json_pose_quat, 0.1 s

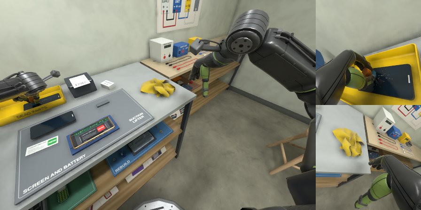R 455 -244 945, 0 0 -100, 100 0 0, 96, tips 15 -12 123, 21 106 124, 4 106 125, -13 107 122, -28 104 102. L 644 494 827, 20 30 -93, -48 -80 -36, 10, tips 16 -37 124, 22 -62 125, 3 -62 124, -10 -41 61, -21 -40 56. Base. Camera 102 -17 1197, 73 -14 -67, -19 -98 0
{"right": {"position": [0.455, -0.244, 0.945], "rotation": [0.001, -0.707, -0.707, 0.000], "gripper": 0.096, "thumb": [0.015, -0.012, 0.123], "index": [0.021, 0.106, 0.124], "middle": [0.004, 0.106, 0.125], "ring": [-0.013, 0.107, 0.122], "little": [-0.028, 0.104, 0.102]}, "left": {"position": [0.644, 0.494, 0.827], "rotation": [0.172, -0.947, 0.264, -0.055], "gripper": 0.010, "thumb": [0.016, -0.037, 0.124], "index": [0.022, -0.062, 0.125], "middle": [0.003, -0.062, 0.124], "ring": [-0.010, -0.041, 0.061], "little": [-0.021, -0.040, 0.056]}, "base": [0.000, 0.000, 0.000]}

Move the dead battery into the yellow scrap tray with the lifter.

{"right": {"position": [0.457, -0.243, 0.945]}, "left": {"position": [0.644, 0.496, 0.831], "rotation": [0.193, -0.943, 0.263, -0.058], "gripper": 0.000, "thumb": [0.017, -0.058, 0.116], "index": [0.020, -0.045, 0.118], "middle": [0.005, -0.049, 0.118]}}
